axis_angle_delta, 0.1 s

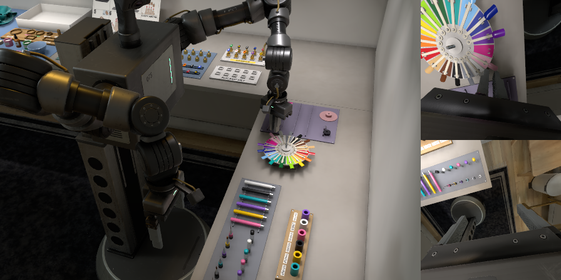R 369 -462 284, 0 0 -100, 0 -100 0, 110. L 463 228 73, 0 0 -100, -90 43 0, 10. Base. Camera 691 -995 1023, -29 72 -63, 94 34 -3

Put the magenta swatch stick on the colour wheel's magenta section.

right position: 0.0 0.0 0.0; rotation: -0.97 -0.23 -0.04 0.1
left position: -0.6 6.9 0.0; rotation: 0.00 0.00 1.00 29.6; gripper: 1.0
base: 0.0 0.0 0.0
